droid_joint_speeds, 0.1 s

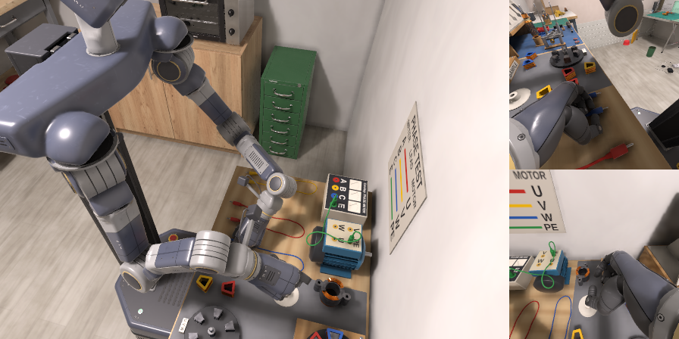R joints 36 22 -20 114 31 -88 30, 507 -221 1009, 20 54 -82, 94 -34 0, 9, tips 17 30 106, 18 64 108, 6 44 74, -10 41 66, -21 39 60. L joints 8 35 -59 70 75 -83 -40, 322 -79 824, -50 3 -87, 5 100 0, 4, tips 18 -33 106, 18 -61 107, 6 -43 74, -10 -40 66, -21 -39 59. Torso joints 612. Base. Camera 498 -592 1743, -14 66 -74, 97 23 1

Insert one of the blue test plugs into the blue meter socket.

[0.00, 0.00, 0.00, 0.00, 0.00, 0.00, 0.00, 0.91, 0.000, 0.000, 0.000, 0.000, 0.000, 0.000, 0.000, 0.000, 0.000, 0.000, 0.000, 0.000, 0.000, 0.000, 0.000, 0.00, -0.01, 0.00, -0.06, 0.00, 0.02, -0.07, 0.94, 0.000, 0.000, 0.000, 0.000, 0.000, 0.000, 0.000, 0.000, 0.000, 0.000, 0.000, 0.000, 0.000, 0.000, 0.000, 0.000, 0.000, 0.000, 0.00]
